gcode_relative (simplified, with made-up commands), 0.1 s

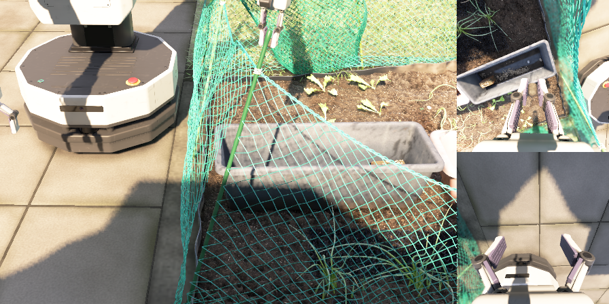R 641 -105 367, 0 0 -100, 0 -100 0, 96. L 490 571 548, 7 -9 -99, -36 -93 6, 18. Camera 1712 480 1081, -81 -1 -58, -1 100 1

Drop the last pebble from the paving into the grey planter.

T2 G91 G1 X-1.6 Y10.3 Z-21.2 A-0.4 B-0.1 C0.7 S0.5
